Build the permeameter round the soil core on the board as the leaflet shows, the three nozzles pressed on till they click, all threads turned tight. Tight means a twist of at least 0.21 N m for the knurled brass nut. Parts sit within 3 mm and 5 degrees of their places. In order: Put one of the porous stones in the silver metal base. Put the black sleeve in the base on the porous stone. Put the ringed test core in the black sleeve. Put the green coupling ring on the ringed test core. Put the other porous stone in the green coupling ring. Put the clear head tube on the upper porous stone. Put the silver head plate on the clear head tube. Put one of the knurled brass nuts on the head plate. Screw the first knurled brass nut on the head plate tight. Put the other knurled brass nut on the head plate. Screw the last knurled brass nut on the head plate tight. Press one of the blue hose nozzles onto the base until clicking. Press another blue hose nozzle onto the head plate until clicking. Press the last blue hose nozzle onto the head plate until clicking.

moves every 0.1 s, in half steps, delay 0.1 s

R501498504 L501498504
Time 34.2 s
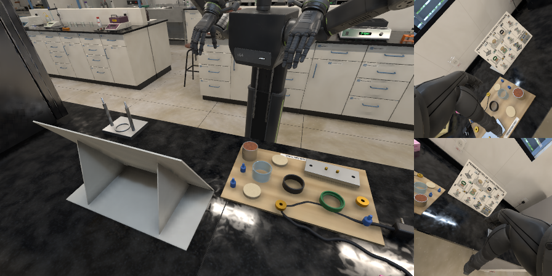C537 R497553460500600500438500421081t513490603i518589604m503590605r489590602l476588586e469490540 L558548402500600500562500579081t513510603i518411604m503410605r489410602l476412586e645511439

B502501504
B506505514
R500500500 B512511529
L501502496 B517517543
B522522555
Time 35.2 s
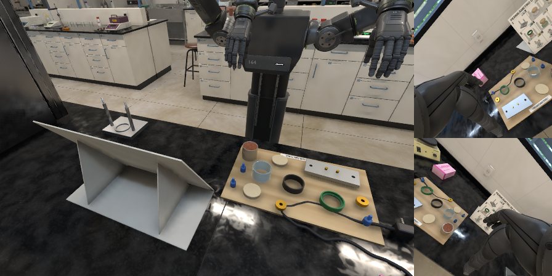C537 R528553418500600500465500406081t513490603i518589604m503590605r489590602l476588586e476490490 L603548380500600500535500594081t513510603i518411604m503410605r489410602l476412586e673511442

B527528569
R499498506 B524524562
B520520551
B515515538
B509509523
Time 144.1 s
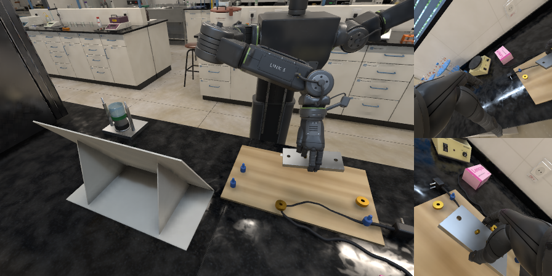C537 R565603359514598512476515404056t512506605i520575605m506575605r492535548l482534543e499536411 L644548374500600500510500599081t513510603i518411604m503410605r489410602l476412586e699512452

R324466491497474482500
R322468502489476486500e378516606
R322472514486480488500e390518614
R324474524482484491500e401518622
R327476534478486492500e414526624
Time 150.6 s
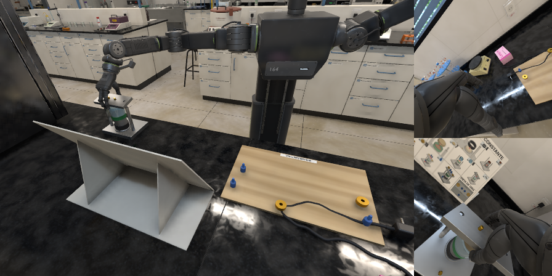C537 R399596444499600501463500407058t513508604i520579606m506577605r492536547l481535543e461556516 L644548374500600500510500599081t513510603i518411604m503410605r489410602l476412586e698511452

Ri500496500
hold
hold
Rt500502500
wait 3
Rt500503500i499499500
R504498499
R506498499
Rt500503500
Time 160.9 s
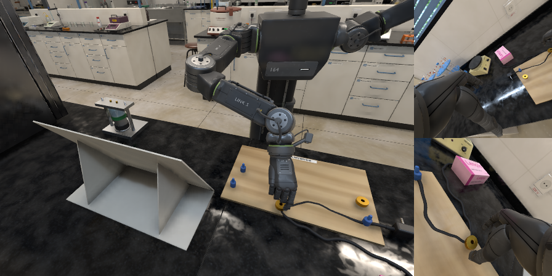C537 R544619339500600500495500400033t513507605i513569605m505537563r492534556l482533550e491560414 L644548374500600500510500599081t513510603i518411604m503410605r489410602l476412586e699512452

R498536502t500503500i500495500
R498520502t500504500i500495500
R498510502t500504500i500495500
Rt500504500i500495500
Rt500505500i500495500
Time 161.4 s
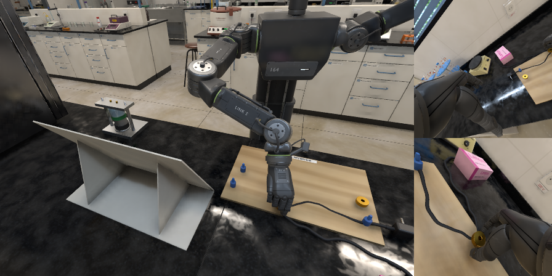C537 R544626339500600500495500400024t513512605i513561605m505537562r492534556l482533550e492563414 L644548374500600500510500599081t513510603i518411604m503410605r489410602l476412586e699512452

Rt500505500i500495500
Rt500505500i500494500
Rt500505500i500494500
Rt500504499i500496499
Rt500510498i501490497m500500498r500500499l501500499
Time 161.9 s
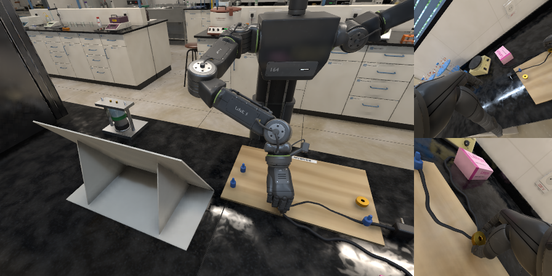C537 R544627339500600500495500400016t513517605i513556606m505536562r492534556l482533550e492564414 L644548374500600500510500599081t513510603i518411604m503410605r489410602l476412586e699512452

Rt501517495i503484494m500500497r500500497l501500498
Rt501519495i503482494
Rt501520495i503481494m500500497l501500498
Rr500500498l501500498
Rm500500497r500500498
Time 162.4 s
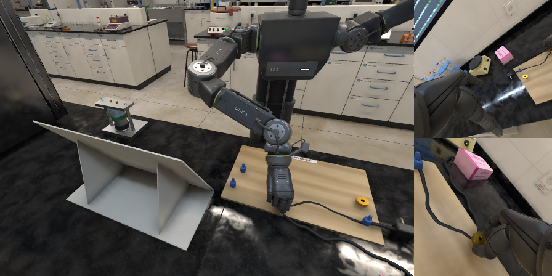C537 R544627339500600500495500400014t513519604i513555605m505537559r492533553l482533548e492564414 L644548374500600500510500599081t513510603i518411604m503410605r489410602l476412586e699512452

Rt502519495i503481493r500500498l500500498
hold
R497486505498500500500m500500498r500500498l500500498
R491466508e487478504
R469444518492500503500e466466514
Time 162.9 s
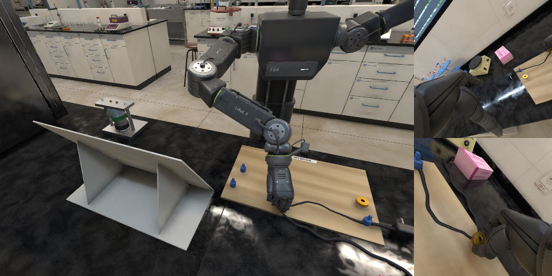C537 R544626339500600500495500400014t513519605i512555606m505537556r492533550l482533545e492564414 L644548374500600500510500599081t513510603i518411604m503410605r489410602l476412586e699512452

R435430535487500508500m500500498r500501498l500501499
R398428554480500514500
R370436569474502517500
R351448578475502519500m500501499r500501499l500501499e387478609
R344458583475502519500e391480624
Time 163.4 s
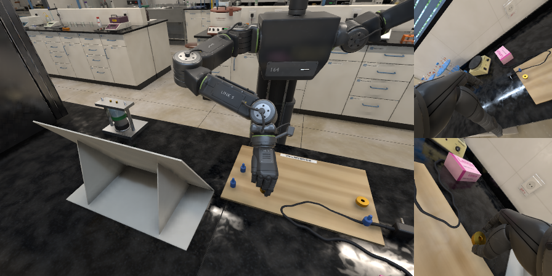C537 R531614345494599490495490401014t513519605i512554606m505537553r492534548l482534544e478557423 L644548374500600500510500599081t513510603i518411604m503410605r489410602l476412586e699512452

R340462584478502516500e402482636
R340466584480502514500e412486649
R340464584484504511500r499501499e425482655
R338466584488504510500
R340464586489504508500
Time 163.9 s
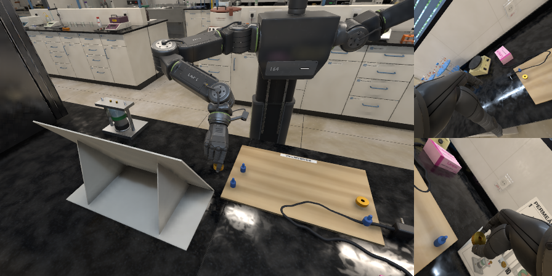C537 R499606361484595475496474404015t513519605i513554606m505538553r492535547l482535543e458553451 L644548374500600500510500599081t513510603i518411604m503410605r489410602l476412586e699512452

R340464586491502506500
R343464590493502505500
R345462593494502503500
R350464599
R353462604500504500500
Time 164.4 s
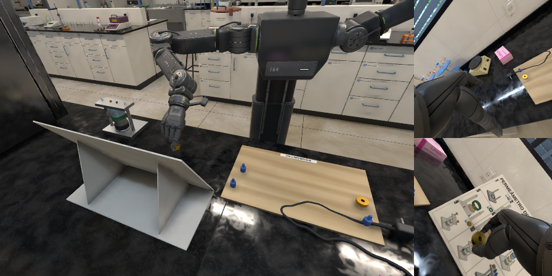C537 R467600378480593469496468405015t513519605i513554606m505538553r491536547l482535543e452551483 L644548374500600500510500599081t513510603i518411604m503410605r489410602l476412586e699512452

R356462610502504498500e524488620
R361462613504504497500e530484606 Le500500498
R364460617505504495500e532482592
R368462620507504495500e532486578
R371460621509502492500e529494562
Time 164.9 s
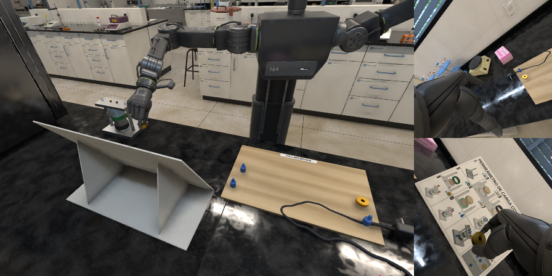C537 R439593399480594471493469405015t513519605i513554606m505538553r491536547l482535543e457548507 L644548374500600500510500599081t513510603i518411604m503410605r489410602l476412586e699512452

R371460623511502492500e522506547
R373460623514500489500e512514524
R373460621518500487500
R373462621522500484500
R372464619525500481500
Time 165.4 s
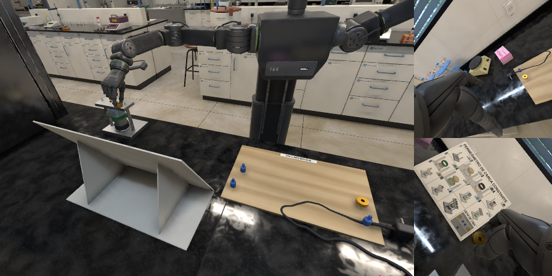C537 R412585424486597479489478403015t513519605i513554606m505538553r491536547l482535543e461549516 L644548374500600500510500599081t513510603i518411604m503410605r489410602l476412586e699512452

R379474614527500481500
R394490601528500483500
R420510579522502486500
R448526551517502491500
R472528529
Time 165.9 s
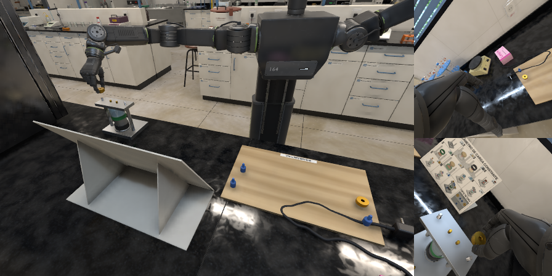C537 R389582446498600495488495401015t513519605i513554606m505538553r491536547l482535543e456548503 L644548374500600500510500599081t513510603i518411604m503410605r489410602l476412586e699512452

R490520514508500499500
hold
hold
hold
hold
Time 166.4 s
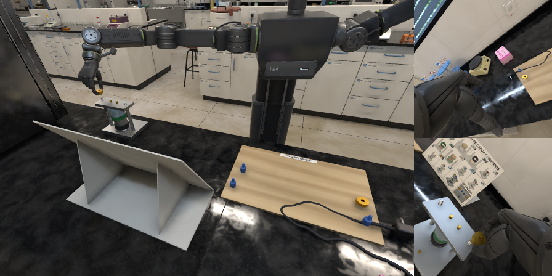C537 R385585449500600500487500401015t513519605i513554606m505538553r491536547l482535543e454548498 L644548374500600500510500599081t513510603i518411604m503410605r489410602l476412586e699512452

hold
hold
R506496501
hold
hold
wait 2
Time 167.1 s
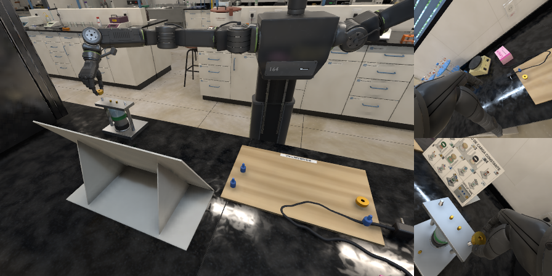C537 R386585449500600500487500401015t513519605i513554606m505538553r491536547l482535543e454548499 L644548374500600500510500599081t513510603i518411604m503410605r489410602l476412586e699512452

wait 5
R504506501498500498500
R503516504
R503522504
R503524504
R502522502
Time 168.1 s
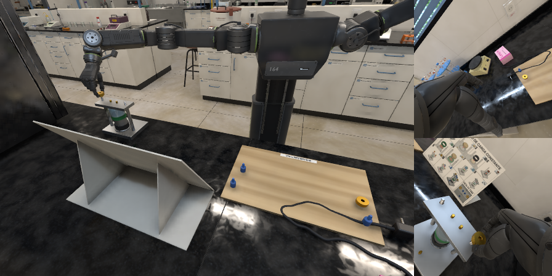C537 R386588449501600499487499401015t513519605i513554606m505538553r491536547l482535543e454548499 L644548374500600500510500599081t513510603i518411604m503410605r489410602l476412586e699512452

R502518502
R502512502
hold
hold
hold
hold
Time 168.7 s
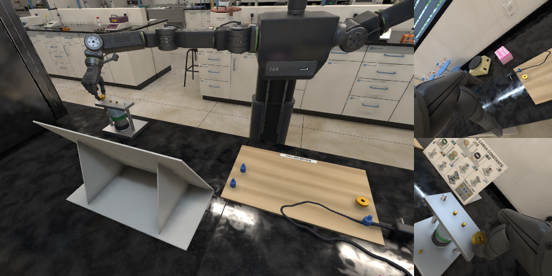C537 R386591449501600499487499401015t513519605i512555606m505538553r491536547l482535543e454549499 L644548374500600500510500599081t513510603i518411604m503410605r489410602l476412586e699512452

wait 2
Rt501504499i501496499m500500501r500500501l500500501
Rt500496500i500504500m500500502
Rt498496500i501504500r500499502l500499502
Rt494497500i506502500m500500502r500499502
Rt488501500i511499500m500500502
Rt486505500i513495500r500500501l501500501
Rt490507500i509494500m500500502r500500501l501500501
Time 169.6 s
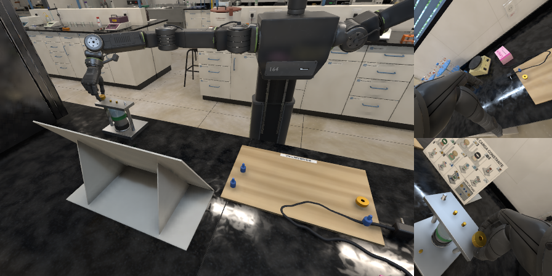C537 R386592449501600499487499401020t504515605i521558606m505538556r491534549l481534545e454549499 L644548374500600500510500599081t513510603i518411604m503410605r489410602l476412586e699512452

Rt498509500i502492499r500500501
Rt505511500i496490498r500500501l500500501
Rt508511499i494488497
Rt509507500i494491498r500500501
Rm500500501
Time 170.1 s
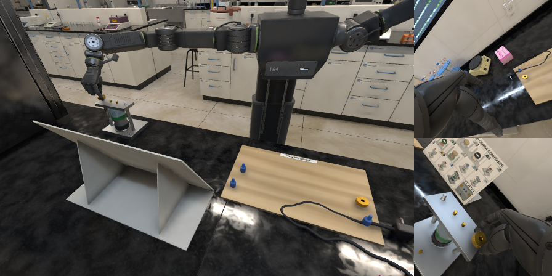C537 R386592449501600499487499401008t499524605i526551606m505538557r491534551l482534546e454549499 L644548374500600500510500599081t513510603i518411604m503410605r489410602l476412586e699512452

Rt510506500i494492497l501500501
Rt510507499i494491497
Rt511507498i494491496
Rt512508498i494491496
Rt511509498i494490496
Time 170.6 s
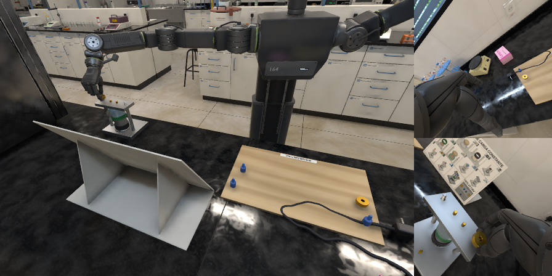C537 R386592449501600499487499401013t504520605i520554606m505538558r491534552l482534547e454549499 L644548374500600500510500599081t513510603i518411604m503410605r489410602l476412586e699512452

Rt510510498i495490497
Rt509511498
Rt504499500i498500500
Rt502496500i499503500
Ri500503500
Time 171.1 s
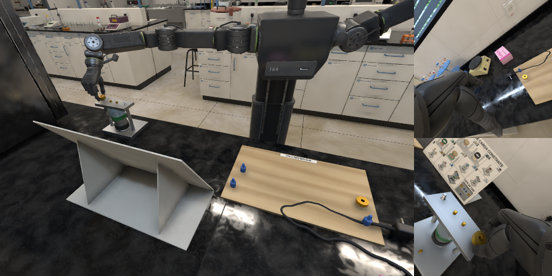C537 R386592449501600499487499401017t512517605i512556606m506538558r491534552l482534547e454549499 L643548374500600500510500599081t513510603i518411604m503410605r489410602l476412586e699512452

Rt497498499i504502499
Rt491500500i510499500
Rt486504500i513496500
Rt488506500i512494500
Rt495508500i505493499
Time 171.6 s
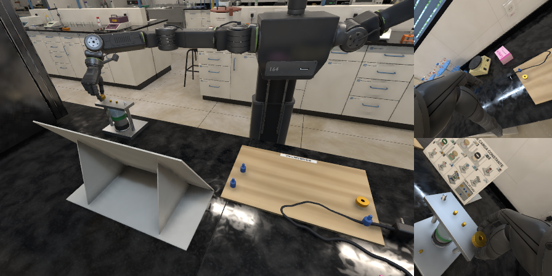C537 R386592449501600499487499401018t501516605i524556606m505538558r491534552l482534547e454549499 L644548374500600500510500599081t513510603i518411604m503410605r489410602l476412586e699512452

Rt503510499i498491498
Rt508512499i494489497
Rt509508500i494491498
hold
Rt509506499i494492497
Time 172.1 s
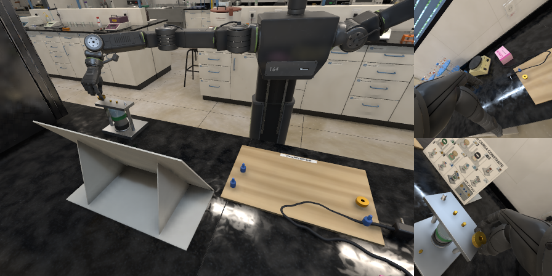C537 R386592449501600499487499401008t501523605i525551606m505538558r491534552l482534547e454549499 L644548374500600500510500599081t513510603i518411604m503410605r489410602l476412586e699512452

Rt509507499i494492497
Rt510507498i493492496
Rt511508498
Ri494491497
Rt510510498i495490497
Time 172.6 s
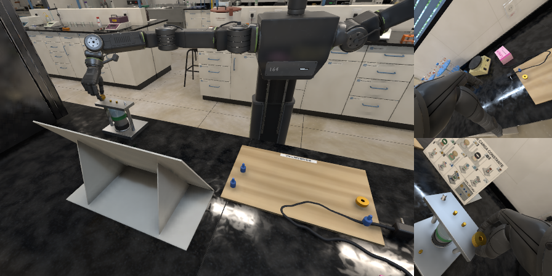C537 R386592449501600499487499401014t506519605i519554606m505538558r491534552l482534547e454549499 L644548374500600500510500599081t513510603i518411604m503410605r489410602l476412586e699512452

hold
Rt504500500i497500500
Rt502498500i499502500
Rt501496500i499504500
Rt498497499i502503499
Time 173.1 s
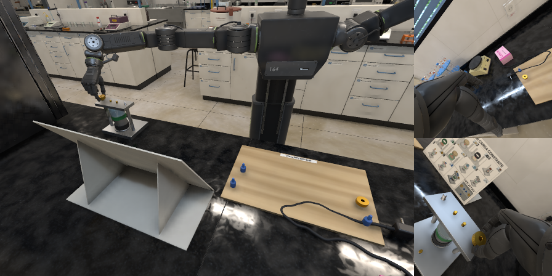C537 R386592449501600499487499401018t512516605i513557606m506538558r491534552l482534547e454549499 L644548374500600500510500599081t513510603i518411604m503410605r489410602l476412586e699512452

Rt493499500i507501500
Rt488503500i512497500
Rt487506500i513494500
Rt492507500i508493500
Rt499509500i500492499
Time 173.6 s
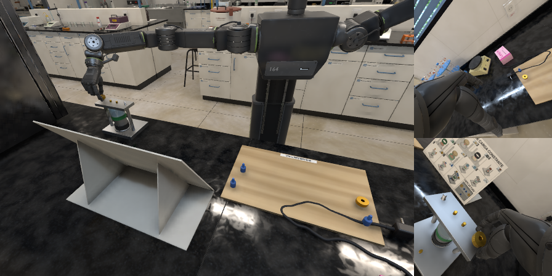C537 R386592449501600499487499401016t499518605i526555606m505538558r491534552l482534547e454549499 L644548374500600500510500599081t513510603i518411604m503410605r489410602l476412586e699512452

Rt506511500i495490498
Rt508511499i493489497
Rt509507499i494491497
hold
Rt510506499i495491497
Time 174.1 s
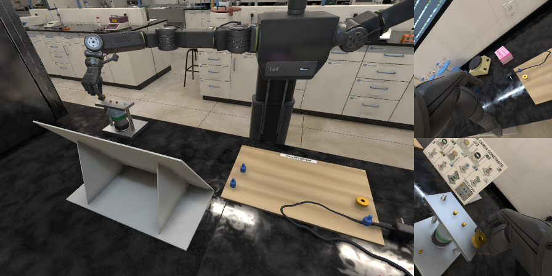C537 R386592449501600499487499401009t500523605i524551606m505538558r491534552l482534547e454549499 L644548374500600500510500599081t513510603i518411604m503410605r489410602l476412586e699512452

Rt510507499i494491497
Rt511507499i493491497
Rt511508498i493491496
Rt511510498
Rt510511498i497490497
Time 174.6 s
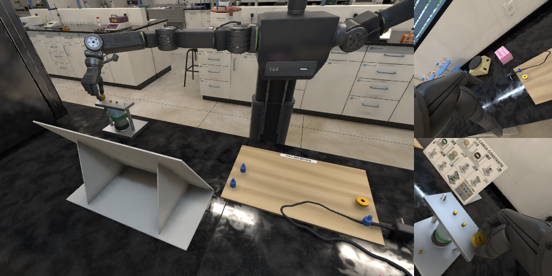C537 R386592449501600499487499401014t507519605i517555606m505538558r491534552l482534547e454549499 L644548374500600500510500599081t513510603i518411604m503410605r489410602l476412586e699512452

Ri498489497
Rt504499500i498501500
Rt502496500i499503500
Rt500496499
Rt495498499i505501499
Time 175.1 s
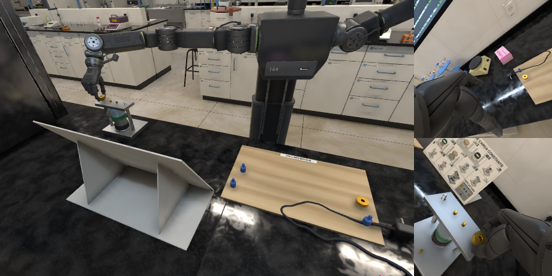C537 R386592449501600499487499401019t513516605i513558606m506538558r491534552l482534547e454549499 L644548374500600500510500599081t513510603i518411604m503410605r489410602l476412586e699512452

Rt489501500i510499500
Rt486505500i513496500
Rt489507500i510494500
Rt497508500i504492499
Rt504510500i497490498
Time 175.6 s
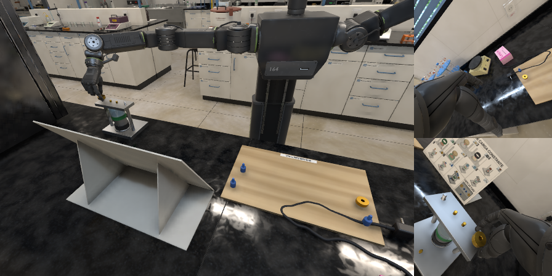C537 R386592449501600499487499401013t498520605i527554606m505538558r491534552l482534547e454549499 L644548374500600500510500599081t513510603i518411604m503410605r489410602l476412586e699512452

Rt508511499i494489497
Rt509507500
Ri495492498
Rt509507499i494492497
Rt509507499i493492497
Rt510507498i493492496
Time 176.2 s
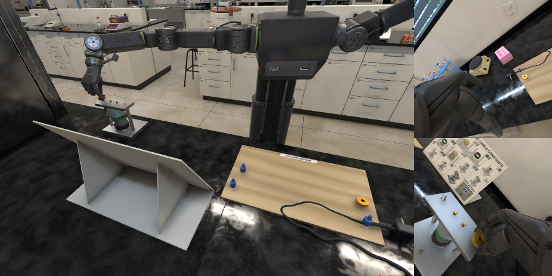C537 R386591449501600499487499401009t501523605i525551606m505538558r491534552l482534547e454549499 L644548374500600500510500599081t513510603i518411604m503410605r489410602l476412586e699512452

Rt511508498i494491496
Rt511509498i494491497
R503498504t510510498i495490497
hold
Rt503500500i497500500
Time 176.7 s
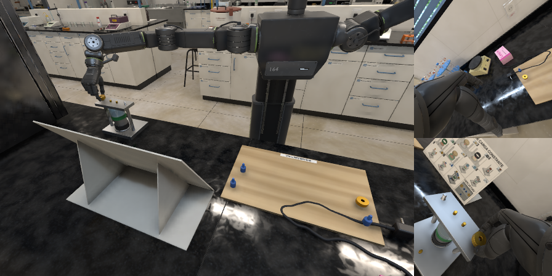C537 R386592449501600499487499401016t510518605i515555606m505538558r491534552l482534547e454549499 L644548374500600500510500599081t513510603i518411604m503410605r489410602l476412586e699512452

Rt502497500i499503500
Rt502496500i500504500
Rt498497500i503502500
R502498502t491500500i508500500
Rt487504500i513496500
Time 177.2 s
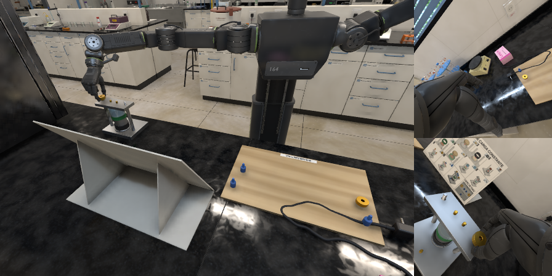C537 R386592449501600499487499401021t512515605i513559606m506538558r491534552l482534547e454549499 L644548374500600500510500599081t513510603i518411604m503410605r489410602l476412586e699512452

Rt487506499i512494499
Rt493507499i506493499
Rt501509500i499491499
Rt507511500i495489498
Rt508511499i494489497
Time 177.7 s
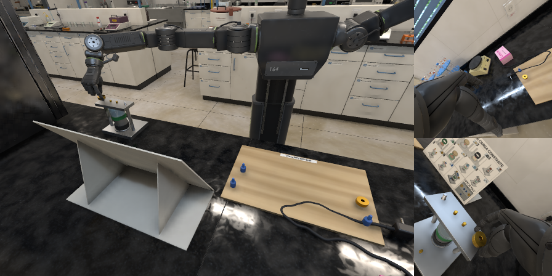C537 R386592449501600499487499401010t498522604i527551605m505538558r491534552l482534547e454549499 L644548374500600500510500599081t513510603i518411604m503410605r489410602l476412586e699512452

Rt509507500i494491497
Rt509506500i494492497
Rt510506500i494492497
Rt510507499i493492497
Rt511508498
